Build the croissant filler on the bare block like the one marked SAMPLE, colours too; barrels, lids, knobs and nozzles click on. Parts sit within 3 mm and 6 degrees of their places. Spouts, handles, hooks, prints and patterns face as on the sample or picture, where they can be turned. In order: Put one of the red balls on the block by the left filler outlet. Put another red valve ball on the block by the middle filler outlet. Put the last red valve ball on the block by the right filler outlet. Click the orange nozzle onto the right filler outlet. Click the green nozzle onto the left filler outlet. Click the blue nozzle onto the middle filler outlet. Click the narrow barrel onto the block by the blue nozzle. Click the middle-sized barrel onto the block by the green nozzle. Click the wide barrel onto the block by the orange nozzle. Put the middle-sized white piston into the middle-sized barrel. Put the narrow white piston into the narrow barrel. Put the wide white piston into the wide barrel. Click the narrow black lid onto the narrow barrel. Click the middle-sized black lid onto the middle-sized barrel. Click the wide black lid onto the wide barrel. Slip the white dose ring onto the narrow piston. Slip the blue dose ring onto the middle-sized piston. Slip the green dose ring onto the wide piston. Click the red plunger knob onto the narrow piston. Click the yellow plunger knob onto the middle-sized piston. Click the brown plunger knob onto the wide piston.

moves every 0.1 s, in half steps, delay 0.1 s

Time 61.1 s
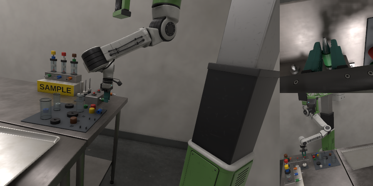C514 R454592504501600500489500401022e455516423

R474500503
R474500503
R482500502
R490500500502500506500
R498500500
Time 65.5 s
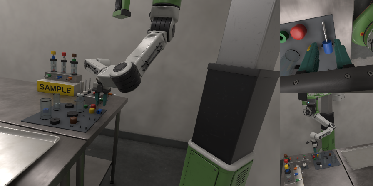C514 R454588467500600500599500489035e493529394

R500544502
R500528500
R500514500
hold
hold
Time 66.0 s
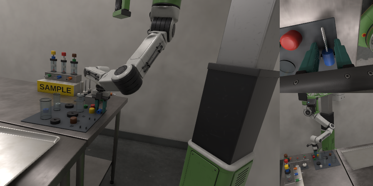C514 R453596468500600500599500489035e494530395

hold
hold
R500498498500500500475
hold
hold
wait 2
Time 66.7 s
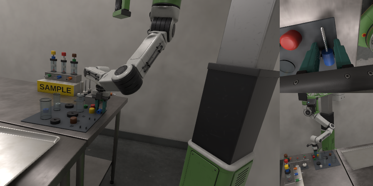C514 R453596467500600500599500489024e494530395

hold
R500498500
R500486502
R500470504
R502456514500504500500
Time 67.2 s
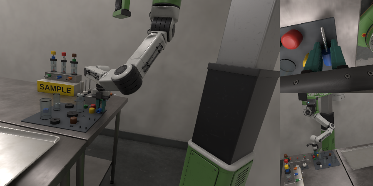C514 R453593468500600500599500488022e493529395

R505450530500512500500
R509458554500526500500
R512472572500540500500
R514480588500556500500e417492556
R516480598500568500500e406486570
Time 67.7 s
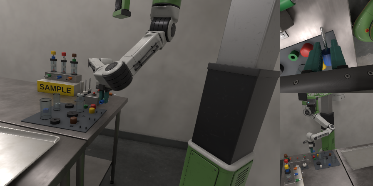C514 R456584483500600500592500460022e479528403

R516478602500572500500e408484580
R516478600500572500500e416482588
R516480598500574500500e424480590
R516486598502574500500e434480595
R514504592502572500500e446482591
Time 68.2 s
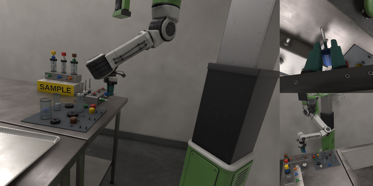C514 R460579509500600499547499412022e457523427

R512524584502572500500e458486585
R509540562502566500500e475492565
R505546538500558500500e487496542
R504540518500542500500e496500522
R502526508502526500500e498500510
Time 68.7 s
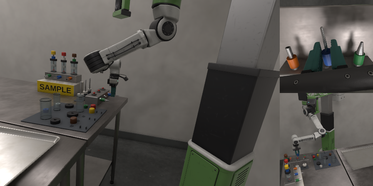C514 R462588524500600499493499400022e451521443

R500512502
hold
R500500500500500500500
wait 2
R490506502
R480512502
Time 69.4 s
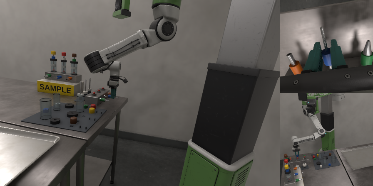C514 R462590524500600500488500401022e450521443

R476510501
R478502502
R480498504
R480498504500500502500
R474500503
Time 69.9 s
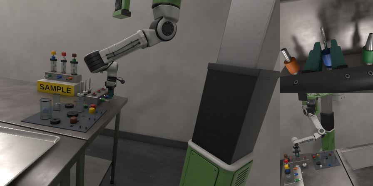C514 R457592525501600500488500401022e450521443

R472500503
R472500503
R476500503
R484500502
R492500502
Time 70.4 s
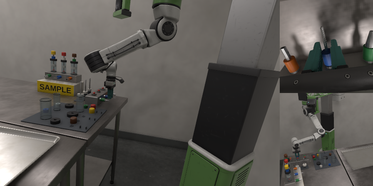C514 R457592525503600499488500401022e450521444

R496500500
R498500500
hold
hold
R502498498
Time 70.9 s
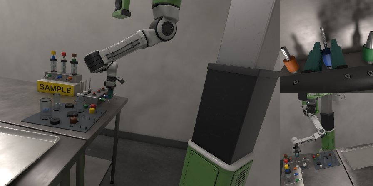C514 R456592525501600500488500401022e450521443

R506498498
R510498496
R512498496
R506498498
R498498498
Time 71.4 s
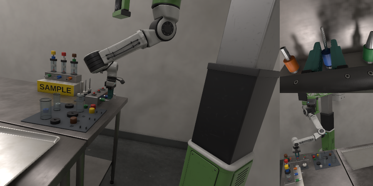C514 R457592525499600501488500401022e450521443

R490498500
R482498502
R476498503
R470500503
R470500503e492488502
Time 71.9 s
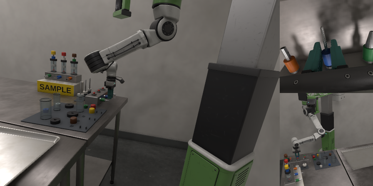C514 R457592525502600499488500401022e450521444

hold
hold
hold
hold
R484500502
R490500500
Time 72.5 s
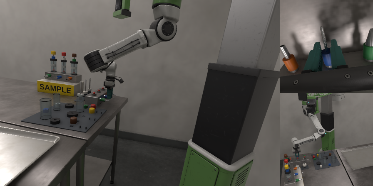C514 R456592525503600499488500401022e450520444

R496500500
R502498498
R502498498
hold
R502498498
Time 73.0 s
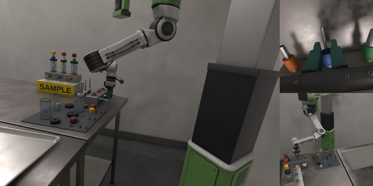C514 R456592525500600500488500401022e450520443

hold
hold
R502498498500500500528
hold
hold
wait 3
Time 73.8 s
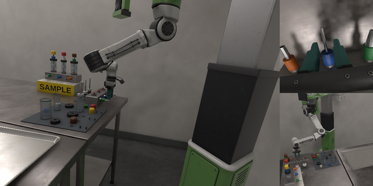C514 R456592525500600500488500401040e450520443

hold
hold
R502490500
R502474500
R498446498
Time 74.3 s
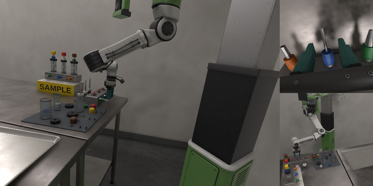C514 R456589525500600500488500401050e449519443

R496416496
R484402484e478450484
R467408463e481444464
R447430441e493452440
R436456427e508466426
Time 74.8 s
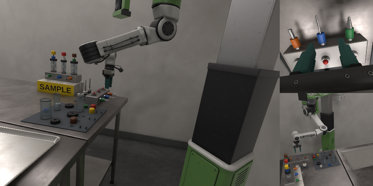C514 R449568518500600500488500401050e445508435

R426476418e516470422
R424488414e522474422
R422494414e524478430
R424498416e523478438
R422500414
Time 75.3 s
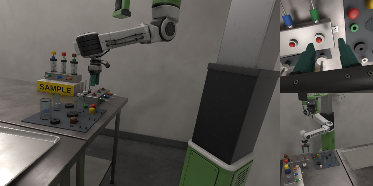C514 R429564496500600500488500401050e451501416

R424504414
R424506414
R422506414
R422504414e513484474
R424504416e508482480
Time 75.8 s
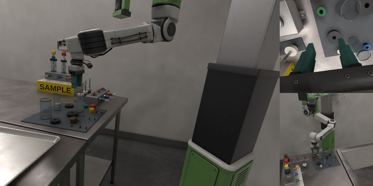C514 R409565473500600500488500401050e456498406

R430504422e504488488
R439504433e502494494
R453504449
R469502465
R484500482
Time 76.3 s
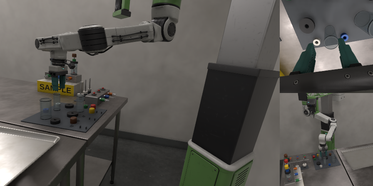C514 R394567457500600500488500401050e457497404

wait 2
R500500500
hold
R500502500
R502510500
R502520500
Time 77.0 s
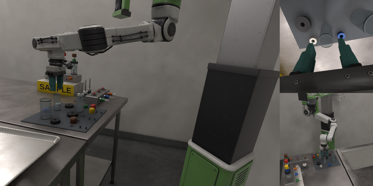C514 R394567456500600500488500401050e457497404

R502536500
R502548500
R502552500
R500546500e500518510
R500532502
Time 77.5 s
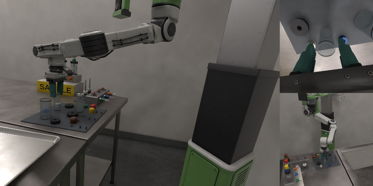C514 R394578456500600500488500401050e458503406

R500518500
R500508500
hold
hold
hold
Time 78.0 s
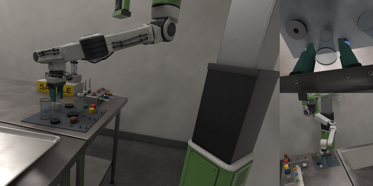C514 R394582456500600500488500401050e458504407

R502500500500500500472
hold
hold
hold
hold
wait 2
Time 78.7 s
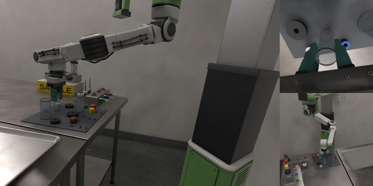C514 R394582456500600500488500401035e458504407

hold
R500490500
R500476502
R508462512
R517456530
R529458553
R540466573e484486514
